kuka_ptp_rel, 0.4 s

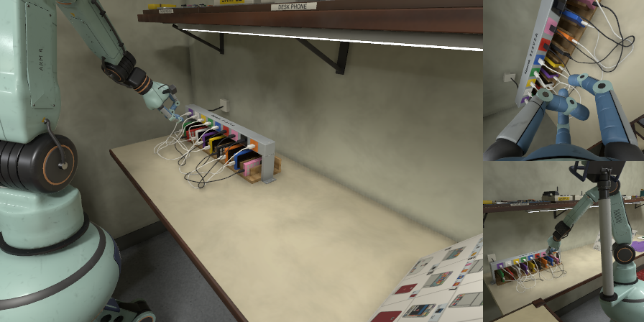R joints -44 3 130 102 -34 112, 410 229 232, 68 -3 -74, -73 6 -68, 26, tips 0 29 103, 15 9 146, -15 8 146. Torso joints 287. Base. Camera 7 -633 536, 55 70 -46, 79 -62 1

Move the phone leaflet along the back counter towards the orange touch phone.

PTP_REL {A1 0.03, A2 0.08, A3 -0.08, A4 0.03, A5 0.02, A6 -0.05}
GRIP(26.7)
SET_base({forward 0.5, left -55.2, turn_left -0.11})
